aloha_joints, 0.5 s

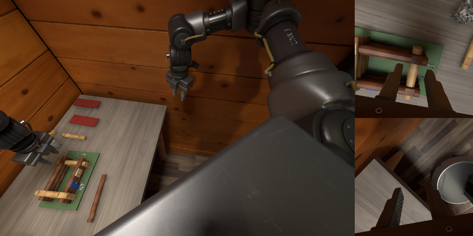R joints 103 39 -115 106 -72 6 45, 509 -298 1007, 0 0 -100, -94 -34 0, 36. L joints 93 32 -113 93 -71 -5 23, 555 286 936, 7 9 -99, 79 -62 0, 36. Torso joints 817. Base. Camera 112 -38 1502, 49 -31 -82, -53 -85 0
[1.619, 0.556, -1.977, 1.625, -1.233, -0.089, 0.399, 0.33, 1.804, 0.689, -1.999, 1.846, -1.255, 0.101, 0.792, 0.33, 0.817, 0.000, 0.000, 0.000]

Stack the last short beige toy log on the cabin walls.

[1.549, 0.245, -2.042, 1.082, -1.183, -0.077, 0.186, 0.33, 1.804, 0.689, -1.999, 1.847, -1.255, 0.101, 0.792, 0.33, 0.817, 0.000, 0.000, 0.000]
